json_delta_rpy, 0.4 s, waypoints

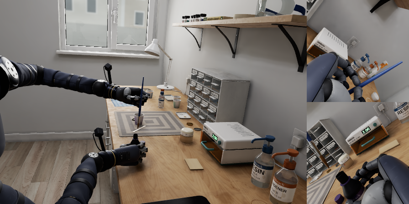R 529 264 53, 37 90 -22, 93 -34 15, 33, tips 15 21 125, 21 69 126, 4 69 125, -12 65 121, -28 64 110. L 547 259 246, 26 -96 -11, -97 -26 0, 0, tips 18 -36 106, 19 -53 108, 7 -44 64, -10 -41 58, -22 -41 52. Camera 371 -596 495, 24 93 -28, 97 -23 7

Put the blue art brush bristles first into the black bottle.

{"right": {"position": {"x": 0.0, "y": 0.0, "z": -0.2}, "grip": 0.19, "thumb": {"thumb_x": 0.5, "thumb_y": 21.1, "thumb_z": -5.0}, "index": {"index_x": -0.3, "index_y": -11.5, "index_z": -2.7}, "middle": {"middle_x": 0.4, "middle_y": -6.0, "middle_z": -1.8}, "ring": {"ring_x": 0.2, "ring_y": -2.2, "ring_z": -0.6}}, "left": {"position": {"x": -12.0, "y": 3.0, "z": -4.0}, "rotation": {"roll": -5.5, "pitch": -1.2, "yaw": 0.6}, "thumb": {"thumb_x": 0.6, "thumb_y": -3.1, "thumb_z": -1.1}, "index": {"index_x": 0.6, "index_y": 3.6, "index_z": -2.1}, "middle": {"middle_x": 0.0, "middle_y": -0.1, "middle_z": 0.0}, "ring": {"ring_x": -0.2, "ring_y": -0.2, "ring_z": -0.1}, "little": {"little_x": 0.8, "little_y": 0.9, "little_z": 0.6}}}
